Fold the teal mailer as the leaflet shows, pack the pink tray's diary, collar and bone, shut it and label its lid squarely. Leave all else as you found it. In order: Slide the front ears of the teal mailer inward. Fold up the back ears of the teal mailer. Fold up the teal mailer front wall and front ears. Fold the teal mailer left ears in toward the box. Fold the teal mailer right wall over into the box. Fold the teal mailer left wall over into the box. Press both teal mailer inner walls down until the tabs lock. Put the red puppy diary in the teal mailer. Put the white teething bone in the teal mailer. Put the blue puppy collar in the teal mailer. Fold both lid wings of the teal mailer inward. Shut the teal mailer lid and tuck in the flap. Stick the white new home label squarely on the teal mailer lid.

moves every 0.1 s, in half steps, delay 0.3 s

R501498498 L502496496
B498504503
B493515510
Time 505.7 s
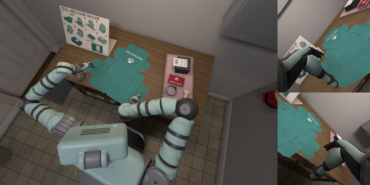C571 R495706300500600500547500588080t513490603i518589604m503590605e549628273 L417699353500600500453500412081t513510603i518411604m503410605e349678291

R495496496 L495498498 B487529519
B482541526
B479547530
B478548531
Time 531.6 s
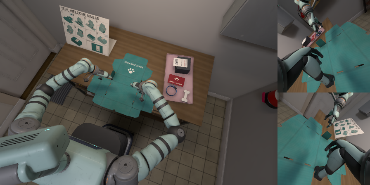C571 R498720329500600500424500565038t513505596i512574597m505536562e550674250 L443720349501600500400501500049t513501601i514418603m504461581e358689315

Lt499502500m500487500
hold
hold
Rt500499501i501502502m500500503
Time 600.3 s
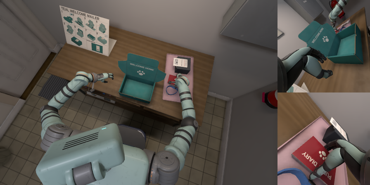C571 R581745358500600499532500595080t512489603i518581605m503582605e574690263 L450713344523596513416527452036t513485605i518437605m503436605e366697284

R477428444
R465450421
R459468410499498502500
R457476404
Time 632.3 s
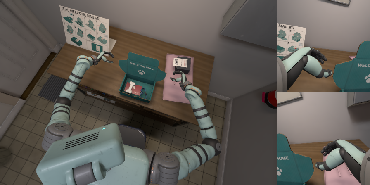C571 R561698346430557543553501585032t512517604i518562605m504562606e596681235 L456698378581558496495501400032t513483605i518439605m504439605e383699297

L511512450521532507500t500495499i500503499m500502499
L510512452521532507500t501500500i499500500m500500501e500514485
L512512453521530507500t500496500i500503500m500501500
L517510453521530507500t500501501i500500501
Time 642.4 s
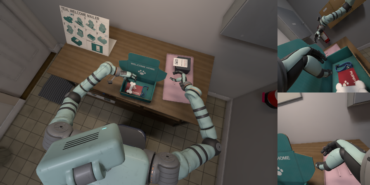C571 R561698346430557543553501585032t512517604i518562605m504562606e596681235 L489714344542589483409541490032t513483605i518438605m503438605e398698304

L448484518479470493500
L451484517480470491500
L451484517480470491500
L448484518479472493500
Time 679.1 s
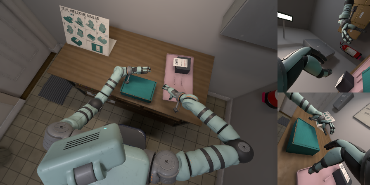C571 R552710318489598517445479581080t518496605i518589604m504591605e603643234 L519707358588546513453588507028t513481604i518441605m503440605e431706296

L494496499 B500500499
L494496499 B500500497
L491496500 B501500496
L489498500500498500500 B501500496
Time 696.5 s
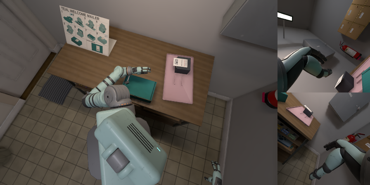C571 R604710202511598518550479584080t513490603i518589604m504590605e550643120 L519707358588546512453588507028t513481604i518441605m503440605e422703303

L570514569494510508500e574514585
L571512567494510508500
L569512566494510508500
L568514568496510509500e586488573
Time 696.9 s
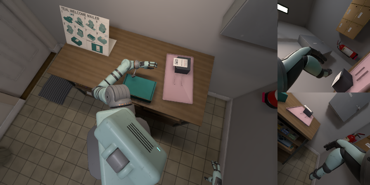C571 R604710202511598518550479584080t513490603i518589604m504590605e550643120 L533711371586551503449586508028t513481604i518441605m503440605e436709321

L568516563496508509500e597490563
L567520556496508509500
L559526539497504507500
L549532522e576502512
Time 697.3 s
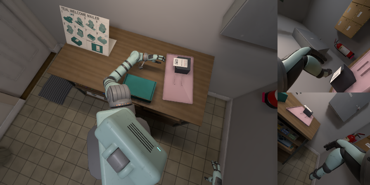C571 R604710202511598518550479584080t513490603i518589604m504590605e550643119 L549715386583555493445583509028t513481604i518441605m503440605e454709339

L542534510499500502500e568508500
L536532503
L522518501
hold
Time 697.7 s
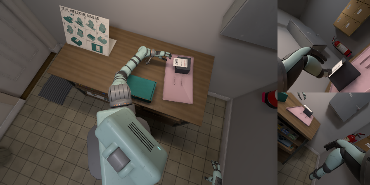C571 R604710203511598517550480584080t513490603i518589604m504590605e550643119 L562722395580558488442581509028t513481604i518441605m503440605e473707346

L498498499
hold
hold
hold
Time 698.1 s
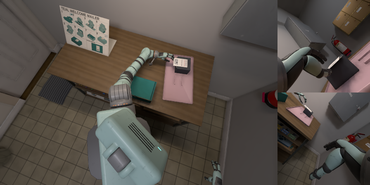C571 R604710202511598518550479584080t513490603i518589604m504590605e550643119 L568727395580559487442581509028t513481604i518441605m503440605e481707347

hold
hold
hold
hold
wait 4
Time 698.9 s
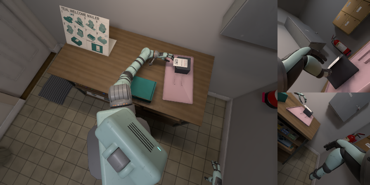C571 R604710202511598518550479584080t513490603i518589604m504590605e550643119 L568727395580559487442581509028t513481604i518441605m503440605e481707347

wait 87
L512502497
L527506494
L532508492
L531508494
L527506494
L520502496
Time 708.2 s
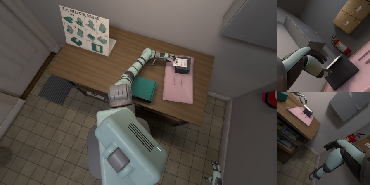C571 R604710202511598518550479584080t513490603i518589604m504590605e550643119 L571728395580559487442581509028t513481604i518441605m503440605e483707347

L511498496
hold
hold
Lt500498500i500502500m500503500
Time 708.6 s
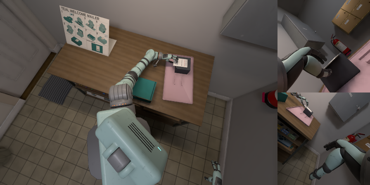C571 R604710202511598518550479584080t513490603i518589604m504590605e550643119 L577730394580559487442581509028t513481604i518441605m503440605e489707346

Lt500495500i500505500m500505500
hold
Lt500496500i500505500m500505500
Lt500496500i500505500m500505500
Li500505500m500505500
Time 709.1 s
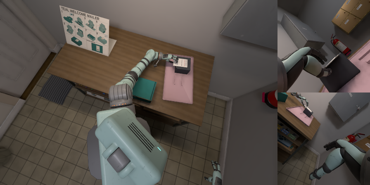C571 R604710202511598518550479584080t513490603i518589604m504590605e550643119 L577730394580559487442581509022t513478604i518443605m503443605e490707346

Lt500497500i500505500m500505500
Lt500496500i500505500m500505500
Li500505500m500505500
Lt500496500i500505500m500505500
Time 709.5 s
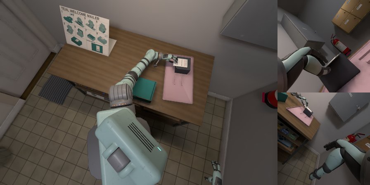C571 R604710202511598518550479584080t513490603i518589604m504590605e550643119 L577730394580559487442581509013t513474604i518449605m503449605e490707346

Lt500496500i500506500m500505500
Lt500495500i500503500m500501500
Lt500498499m500502499
Lt500494498i499505498m500503498
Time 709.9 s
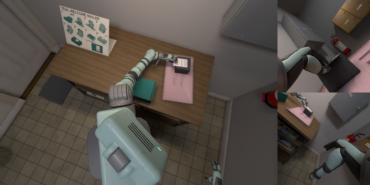C571 R604710202511598518550479584080t513490603i518589604m504590605e550643119 L577730394580559487442581509005t513471605i518454606m503454606e490707346

Lt501493498i499505498m500504498
Lt501492497
hold
Lt501491497i500504498
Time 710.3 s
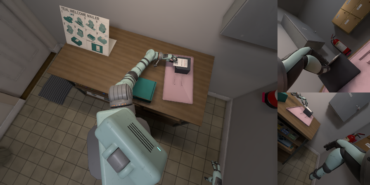C571 R604710202511598518550479584080t513490603i518589604m504590605e550643119 L577730394580559487442581509003t513471605i518457606m503455606e490706346

Li500505497m501504498
Lt501491497i500506497
L498500499502500501500i499506497
hold
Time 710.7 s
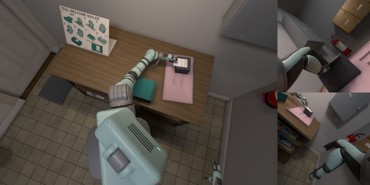C571 R604710202511598518550479584080t513490603i518589604m504590605e550643119 L577729394580558487442581509000t513469604i518457606m503455605e490706346

L498500499
L500488500
L504474500
L510462498
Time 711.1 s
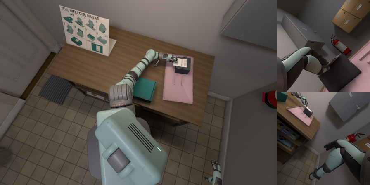C571 R604710202511598518550479584080t513490603i518589604m504590605e550643119 L577729394580558488442581509000t513469604i517457606m504456605e490707346

L512452497t501491498i500505498
L514446498
L515442496
L511434490
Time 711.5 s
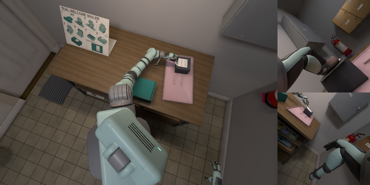C571 R604710202511598518550479584080t513490603i518589604m504590605e550643119 L579724393580559488442581509000t513468603i517459605m504458604e488706347

L506426483
L500424480e473486516
L498426484
L499454488
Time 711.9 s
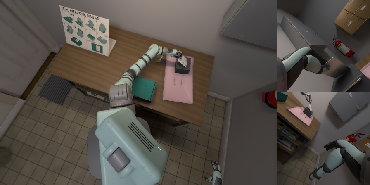C571 R604710202511598518550479584080t513490603i518589604m504590605e550643119 L582713393580559488442581509000t513467604i517460605m504457605e486705349

L498482495
hold
hold
hold
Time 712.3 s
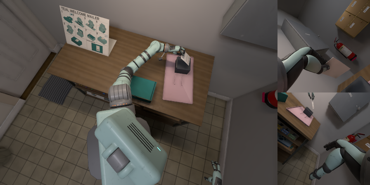C571 R603710202511598518550479584080t513490603i518589604m504590605e550643119 L582699389580559488442581509000t513467604i517460605m504457605e481702352

hold
hold
L497496497
hold
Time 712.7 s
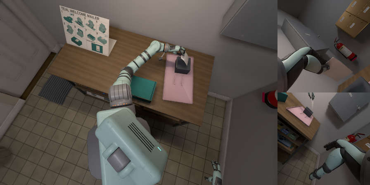C571 R604710202511598518550479584080t513490603i518589604m504590605e550643119 L582699389580559488442581509000t513467604i517460605m504457605e481702352

hold
Lt502491496i500504498
hold
hold
hold
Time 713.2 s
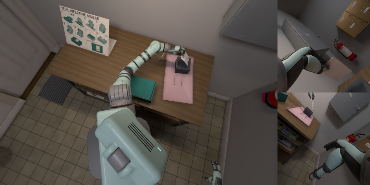C571 R604710202511598518550479584080t513490603i518589604m504590605e550643119 L582699389580559488442581509000t513467604i517460605m504457605e481702352

hold
hold
B500500504
B499500512
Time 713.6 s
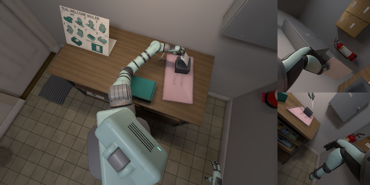C571 R604710202511598518550479584080t513490603i518589604m504590605e550643119 L582699389580559488442581509000t513468603i518460605m504457605e481702352

B498499521
B497499530
B496499538
B495499546
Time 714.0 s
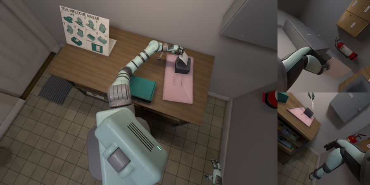C571 R604710205510598518548479586080t513490603i518589604m504590605e552643121 L578699391580559490442581508000t513468603i518460605m504457605e479702352

B494499553
B493499560
B493498566
B493498571
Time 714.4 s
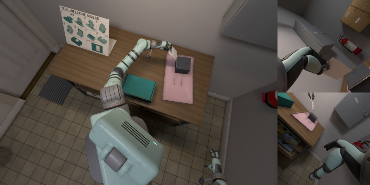C571 R605710220508598519536479591080t513490603i518589604m504590605e563643128 L556699401581559500441581500000t513468603i518460605m504457605e464702350

B492498574
B492498577
B492498579
B491498581
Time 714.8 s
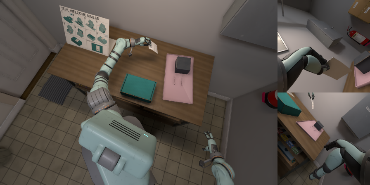C571 R603710245504598520517479596080t513490603i518589604m504590605e579643146 L517699412579559516442581488000t513468603i518460605m504457605e439702343

B491498580
L499496497 B492497579
B492497577
B492498573
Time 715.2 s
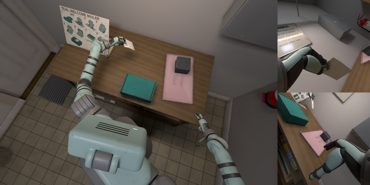C571 R593710273499598520493480598080t513490603i518589604m504590605e595643170 L470699414573559535447581475000t513468603i518460605m504457605e411702328

B493499569
B494498564
B494498558
B494499550
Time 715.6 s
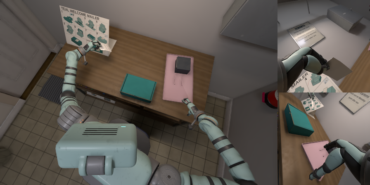C571 R578710296494598520471479593080t513490603i518589604m504590605e604643197 L426699405563559551454581463000t513468603i518460605m504457605e388702307

B495499543
B497499536
B498499527
B498500518
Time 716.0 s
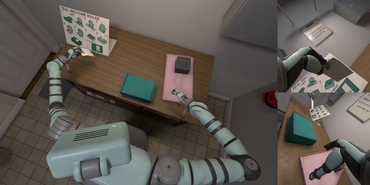C571 R564710310491598518455480587080t513490603i518589604m504590605e606643219 L395699392553559561461581456000t513468603i518460605m504457605e374702288

B499500509
hold
hold
hold
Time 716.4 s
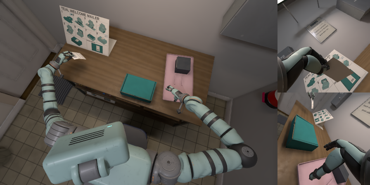C571 R557710316489598518449480583080t513490603i518589604m504590605e606643230 L383699385548559565465581453000t513468603i518460605m504457605e368702278

hold
hold
Lt503490497m499502500
hold
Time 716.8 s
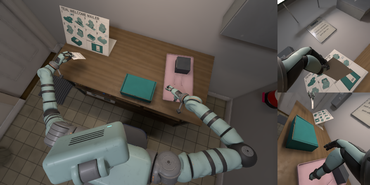C571 R557710316489598518449479583080t513490603i518589604m504590605e606643230 L383699385548559565465581453000t513467603i518460605m504457605e368702278

hold
hold
hold
hold
hold
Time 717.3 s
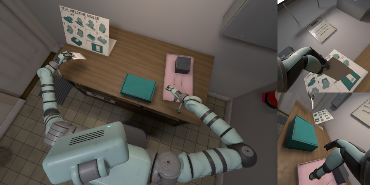C571 R557710316489598518449479583080t513490603i518589604m504590605e606643230 L383699385548559565465581453000t513467604i518459605m503457605e368702278

L542498479500496500500
L583500461500494500500
L598500452500492500500
L601500451500492500500
L600500453500492500500
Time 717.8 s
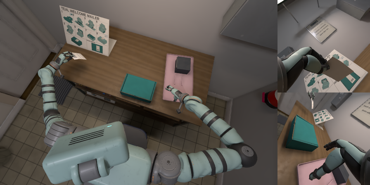C571 R557710316490598518449480583080t513490603i518589604m504590605e606643230 L386699384547559565465581452000t513467604i518459605m503457605e368704275

L591500457501494498500e490500467
L554498472e462468487
Le431430507
L501498498500500500500e430418519
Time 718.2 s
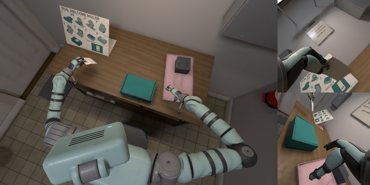C571 R558710316489598518449479583080t513490603i518589604m504590605e606643230 L408700374542560568468580450000t513467604i518459605m503457605e369708264

L498498499e455438517
Le477466512
hold
Lt502491497i499505498e496492505
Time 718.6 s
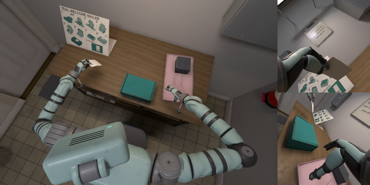C571 R557710316489598518449479583080t513490603i518589604m504590605e606643230 L415700370542559569470581450000t513467604i518459605m503457605e357696263

hold
hold
hold
Le497496503
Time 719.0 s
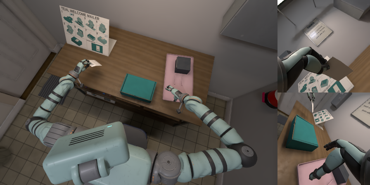C571 R557710316489598518449479583080t513490603i518589604m504590605e606643230 L415700370542559569470581450000t513467604i518459605m503457605e354692265

hold
L499496497e497498503
Le497496503
Le499500502
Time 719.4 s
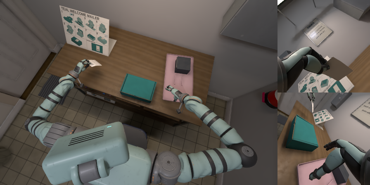C571 R557710316489598518449479583080t513490603i518589604m504590605e606643230 L415700370542559569470581450000t513467604i518459605m503457605e354691265

R490500509498494499500t500511501i500495501m500494500 L520498489502498501500e504508500
R467504529491480496500t500517501i500489501m500489500 L559498471500494500500e520532496
R448508547487468494500t500517501i500488501m500487500 L594500456500490500500e537554495
R441510553485466493500t500515500i500488500m500487500 L607494451503488497500e553566495
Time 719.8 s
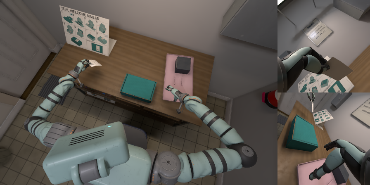C571 R557710316489598518449479583080t513490603i518589604m504590605e606643230 L415700370542559569470581450000t513467604i518459605m503457605e354691265

R442508551486466492500t500512500i500488500m500488500 L602494453503492499500
R441506548488466492500t500504500i500488500m500488500 L598498452500492500500
R441506548487466494500t500503500i500495500m500495500 L596500451500492500500t501491497m501503498
R441506548487466494500t500502500i500495500m500495500 L596500451500494500500
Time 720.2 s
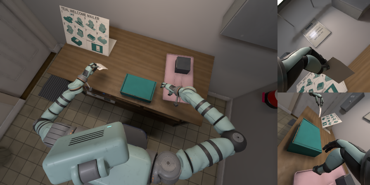C571 R548712325491599507432489573057t513507604i518576605m504577605e602647246 L431700363538559571472581448000t513467604i518459605m503457605e361701264

R452506538489472495500t500501500i500499500m499500500 L597502454500494500500e594554491
R477502518t500505500i500495500m500498500 L599500454500494500500e600548488
R495498502501498498500t500499500i500499500m500500501 L598500452500494500500e606542479
Rt500503500i500497500m500498500 L599498450500492500500e605532477
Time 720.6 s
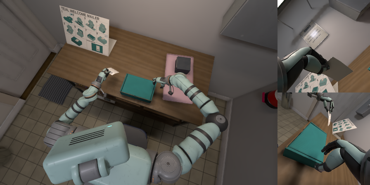C571 R537714335495600496417498555041t513513604i518567605m504567605e590654265 L450701354534559573475581447000t513467604i518459605m503457605e379715262

Rt500499500i500501500m500498500 L598500452500492500500e589518492
R501498498500500500500i500500499 L597504455500494500500e569508513
Ri500501500 L589510457500496500500e551502527
L579518461e538498537
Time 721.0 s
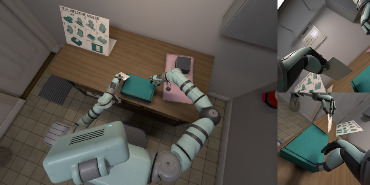C571 R532715338497600492412501547037t513515604i518563606m503566606e586654270 L474701343529559575479581445000t513467604i518459605m504457605e402725257

R496496498 L571524464500500500500e533496530
L564530465e537498510
L550524472e535500496
L524512486e517500497
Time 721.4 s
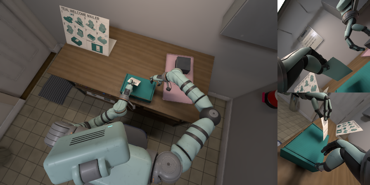C571 R532715338497600492412501547037t513515604i518564605m503564605e586655270 L495704334525559577481581444000t513467604i518459605m504457605e414726262

hold
hold
hold
hold
